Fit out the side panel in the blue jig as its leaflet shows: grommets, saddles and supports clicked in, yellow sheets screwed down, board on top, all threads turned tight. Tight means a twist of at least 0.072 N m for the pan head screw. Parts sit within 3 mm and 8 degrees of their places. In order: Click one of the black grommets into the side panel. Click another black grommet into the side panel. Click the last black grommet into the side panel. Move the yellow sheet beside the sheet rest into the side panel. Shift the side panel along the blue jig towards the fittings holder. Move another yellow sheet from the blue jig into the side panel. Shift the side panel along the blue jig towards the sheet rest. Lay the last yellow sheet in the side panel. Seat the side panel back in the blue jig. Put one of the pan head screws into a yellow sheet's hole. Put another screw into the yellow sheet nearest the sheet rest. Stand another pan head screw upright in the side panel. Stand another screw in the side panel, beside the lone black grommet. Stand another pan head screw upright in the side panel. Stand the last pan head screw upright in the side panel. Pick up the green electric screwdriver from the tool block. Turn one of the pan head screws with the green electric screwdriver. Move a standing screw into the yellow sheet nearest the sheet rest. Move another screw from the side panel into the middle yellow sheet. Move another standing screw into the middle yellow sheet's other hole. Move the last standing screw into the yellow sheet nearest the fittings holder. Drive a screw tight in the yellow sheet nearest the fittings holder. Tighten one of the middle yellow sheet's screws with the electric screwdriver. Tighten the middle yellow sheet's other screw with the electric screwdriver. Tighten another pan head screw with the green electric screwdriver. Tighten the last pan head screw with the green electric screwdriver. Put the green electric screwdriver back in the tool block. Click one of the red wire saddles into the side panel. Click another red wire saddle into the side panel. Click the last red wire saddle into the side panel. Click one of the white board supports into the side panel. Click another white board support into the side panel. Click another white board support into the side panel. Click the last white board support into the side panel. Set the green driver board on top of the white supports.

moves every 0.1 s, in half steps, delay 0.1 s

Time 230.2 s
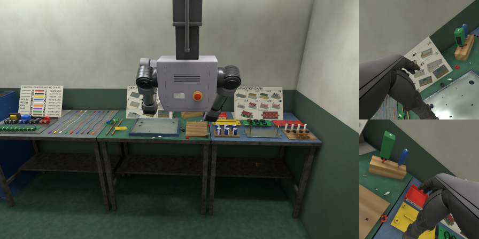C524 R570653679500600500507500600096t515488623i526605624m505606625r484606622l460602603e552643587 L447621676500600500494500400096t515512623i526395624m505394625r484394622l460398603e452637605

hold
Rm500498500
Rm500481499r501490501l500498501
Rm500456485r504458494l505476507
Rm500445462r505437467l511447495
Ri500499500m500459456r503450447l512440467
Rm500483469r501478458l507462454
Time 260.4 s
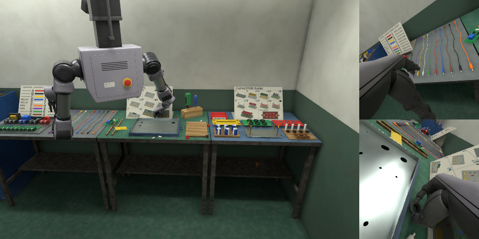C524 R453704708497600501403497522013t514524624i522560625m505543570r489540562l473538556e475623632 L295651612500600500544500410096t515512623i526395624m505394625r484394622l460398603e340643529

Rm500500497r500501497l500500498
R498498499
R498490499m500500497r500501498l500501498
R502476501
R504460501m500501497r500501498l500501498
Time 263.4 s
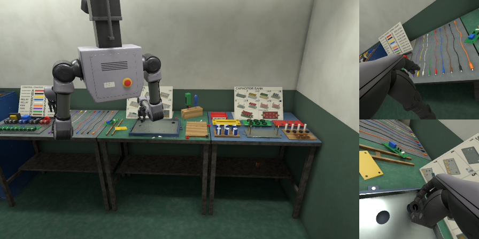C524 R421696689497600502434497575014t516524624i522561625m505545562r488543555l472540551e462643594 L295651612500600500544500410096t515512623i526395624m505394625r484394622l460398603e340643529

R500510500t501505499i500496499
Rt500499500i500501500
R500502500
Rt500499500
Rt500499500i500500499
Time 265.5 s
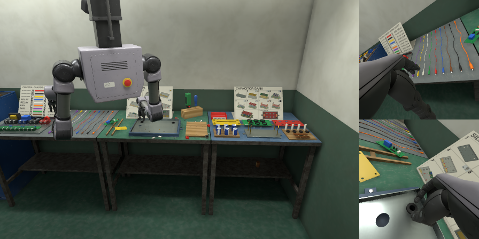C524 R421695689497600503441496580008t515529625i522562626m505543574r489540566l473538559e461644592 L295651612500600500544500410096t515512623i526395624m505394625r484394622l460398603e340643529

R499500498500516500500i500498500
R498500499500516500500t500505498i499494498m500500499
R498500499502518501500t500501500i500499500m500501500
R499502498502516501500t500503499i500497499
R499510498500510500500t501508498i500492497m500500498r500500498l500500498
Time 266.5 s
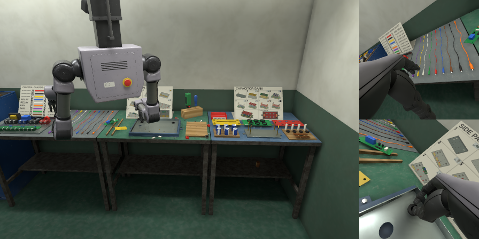C524 R421696689497600505458494590000t516539623i521558626m505543574r489540566l473538560e456644588 L295651612500600500544500410096t515512623i526395624m505394625r484394622l460398603e340643529

R504530491t498491502
R505528487t498489503
R506530483t498488502i500502500
R506526483t499487502i500503500
R506506485t499483502i501507500
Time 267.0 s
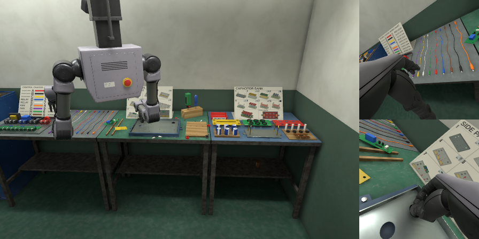C524 R420698689496600506458493591000t515540623i521557625m505543574r489540566l473538560e456644588 L294651612500600500544500410096t515512623i526395624m505394625r484394622l460398603e340643529

R505484489t499481503i501507501
R503464497t499480503
R498452506t500489501i500500501
R498468508t500497500i500498500
R499490502t501501500
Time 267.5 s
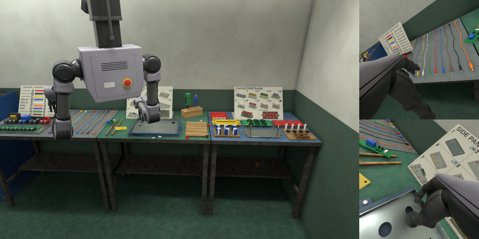C524 R421691689497600504458495591019t514520626i522563626m505543574r489540566l473538560e457645588 L295651612500600500544500410096t515512623i526395624m505394625r484394622l460398603e340643529

Rt501505500
Rt500506500
Rt500507499
Rt500507499
Rt500506499
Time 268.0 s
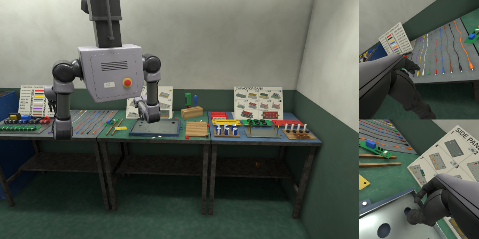C524 R421690689497600504458495591011t515527625i522562626m505543574r489540566l473538560e457644588 L295651612500600500544500410096t515512623i526395624m505394625r484394622l460398603e340643529

Rt500505499
hold
Rt500502500
hold
hold
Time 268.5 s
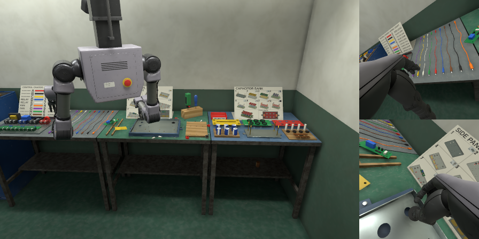C524 R421690689497600504458495591005t515532624i522562626m505543574r489540566l473538560e457644588 L295651612500600500544500410096t515512623i526395624m505394625r484394622l460398603e340643529

hold
hold
R500494500t500499500
R500490500t500498500i500501500
R499494504499504504500t500494500i500505500
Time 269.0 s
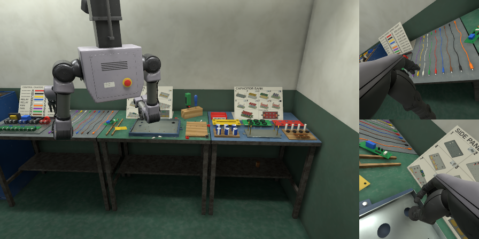C524 R421690689497600504458495591005t515532624i522562626m505543574r489540566l473538560e457644588 L295651612500600500544500410096t515512623i526395624m505394625r484394622l460398603e340643529

R499498510498506506500t501489500i501508500
R499500512498506508500t501485499i501510500
R497502512498508508500t501483499i501511500
R499504510498508508500t500482499i501511500
R499502510498508508500t500482499i501511500
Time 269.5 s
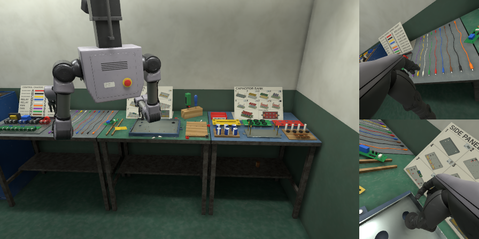C524 R420689691491600503464494593030t516514624i523575626m505543574r489540566l473538560e457644590 L295651612500600500544500410096t515512623i526395624m505394625r484394622l460398603e340643529

R499500512498508506500t500483498i501511500
R497502512498506506500t500487498i501508500
R497504510498506508500
R499502510498508508500t499499500i500502500
R499502512498508508500t499504501
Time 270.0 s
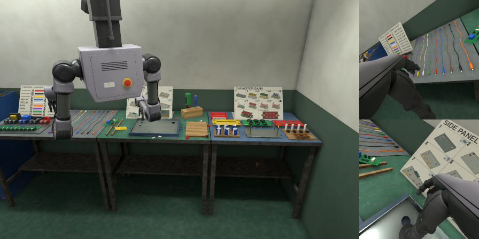C524 R420690694484599501471494595057t516493622i524588626m505543574r489540566l473538560e458644593 L295651612500600500544500410096t515512623i526395624m505394625r484394622l460398603e340643529

R497502512498508508500t499506502
R497502510498508508500t500506501
R499502510498506506500t500505501
R499504510498506506500t500505501
R499506510498508506500t500505500
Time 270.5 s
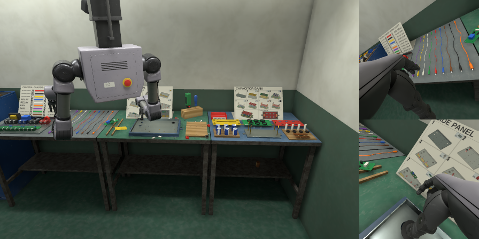C524 R419691697478598501477494597050t515501623i524588626m505543574r489540566l473538560e458643595 L295651612500600500544500410096t515512623i526395624m505394625r484394622l460398603e340643529

R498512506499504504500t500505500
R499516502
R500510500t500502500
hold
hold
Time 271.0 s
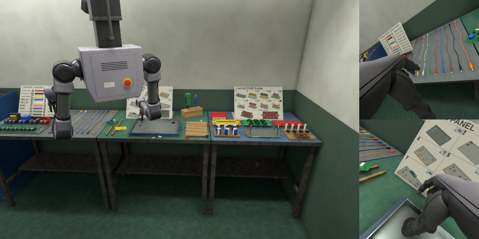C524 R419693698475597501480494598044t515507624i524588626m505543574r489540566l473538560e458643596 L295651612500600500544500410096t515512623i526395624m505394625r484394622l460398603e340643529

hold
hold
R500508500498500501500
R499516502494500500500t500500501
R499518502494500500500t500499501
R499516502494500500500
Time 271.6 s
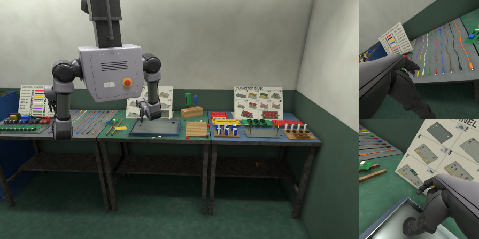C524 R419695698475597499480496598044t515507624i524588626m505543574r489540566l473538560e458643597 L295651612500600500544500410096t515512623i526395624m505394625r484394622l460398603e340643529

R500514500
R500512500
R500512500
R501512498t501499499
R501510498
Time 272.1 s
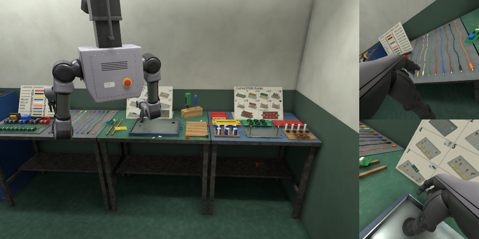C524 R419699698475597496480499598045t515506625i524588626m505543574r489540566l473538560e457642599 L295651612500600500544500410096t515512623i526395624m505394625r484394622l460398603e340643529

R501512496
R500516494
R500518492t499499500
R501520490
R501524488
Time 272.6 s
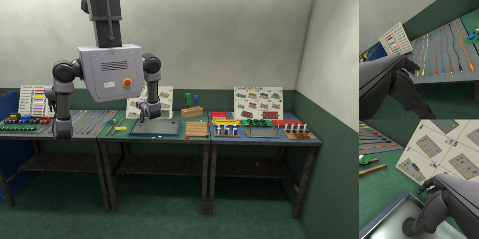C524 R419701699475597496480499598045t517506624i524588626m505543574r489540566l473538560e457642599 L295651612500600500544500410096t515512623i526395624m505394625r484394622l460398603e340643529

Rt498499500
Rm500500501
hold
Rt497500501
Rm500500502
Rt496501501
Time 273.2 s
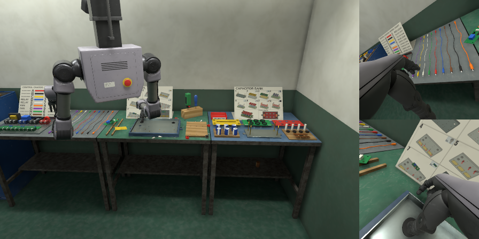C524 R418701699475597495480500598046t517505624i524588626m505543573r489540566l473538560e457642599 L295651612500600500544500410096t515512623i526395624m505394625r484394622l460398603e340643529

hold
Rt496501500
hold
R502518486508500500500t496501500
R502516484513500497500
R502514484515500498500t495501500
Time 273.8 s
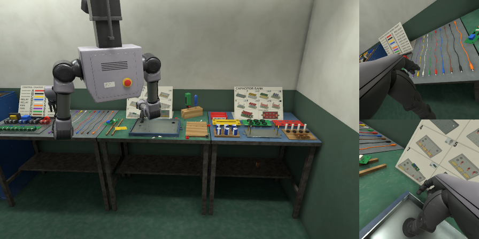C524 R418701699475597498481497598046t516505624i524588626m505544575r489540566l473538560e457642599 L295651612500600500544500410096t515512623i526395624m505394625r484394622l460398603e340643529

R502512484515502498500
R504510486515502498500t496500499
R504510486515500498500m500500499
R503514488513500499500t497497499
R503518488
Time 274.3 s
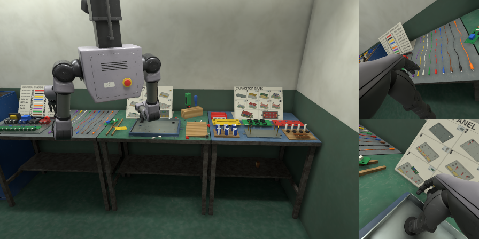C524 R418699698478597510482486597043t514508624i524588626m505544575r489540566l473538560e456644593 L295651612500600500544500410096t515512623i526395624m505394625r484394622l460398603e340643529

R505522489504498499500t497496500
R505526487t498496500
hold
Rt498497499
Rt498496499
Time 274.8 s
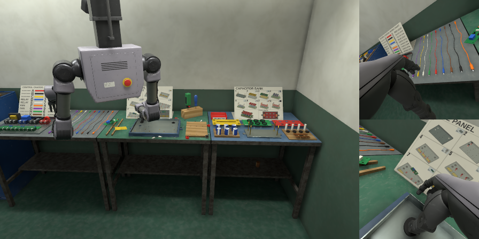C524 R418699698478597511481485597045t515506624i524588626m505544574r489540566l473538560e456644592 L295651612500600500544500410096t515512623i526395624m505394625r484394622l460398603e340643529

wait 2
R504528485
R504530485t497495500
R504532485
R504534485
Rt497496499
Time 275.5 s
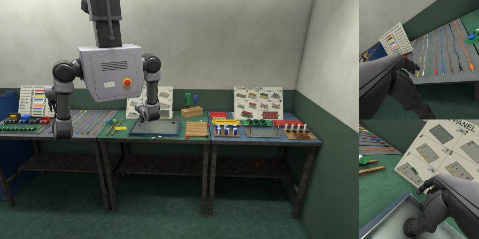C524 R418700699478597511481485597046t515505624i524588626m505544574r489540566l473538560e456644593 L295651612500600500544500410096t515512623i526395624m505394625r484394622l460398603e340643529

hold
R505532481
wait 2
R505526483504500501500
R504522485
R503518488504500501500
